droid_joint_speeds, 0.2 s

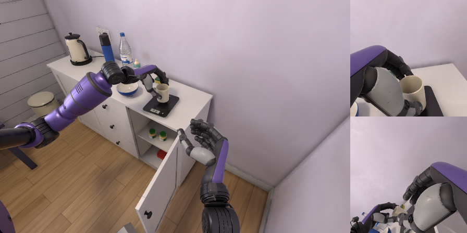R joints 20 12 -33 118 32 -33 82, 693 114 597, 8 100 0, 100 -8 0, 44, tips 26 47 217, 36 116 219, 7 117 219, -22 118 213, -49 122 191. L joints 26 38 -6 111 24 -70 53, 880 514 484, 42 -28 -86, -84 -48 -25, 73, tips 27 -32 218, 41 -134 219, 11 -129 219, -18 -75 98, -39 -73 89. Torso joints 415. Camera 334 -175 1121, 49 51 -70, 73 -69 2

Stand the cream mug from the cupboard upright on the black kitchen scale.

[0.00, 0.00, 0.00, 0.00, 0.00, 0.00, 0.00, 0.74, 0.000, 0.000, 0.000, 0.000, 0.000, 0.000, 0.000, 0.000, 0.000, 0.000, 0.000, 0.000, 0.000, 0.000, 0.000, 0.00, -0.01, 0.00, -0.01, 0.00, 0.01, -0.01, 0.65, 0.000, 0.000, 0.000, 0.000, 0.000, 0.000, 0.000, 0.000, 0.000, 0.000, 0.000, 0.000, 0.000, 0.000, 0.000, 0.000]
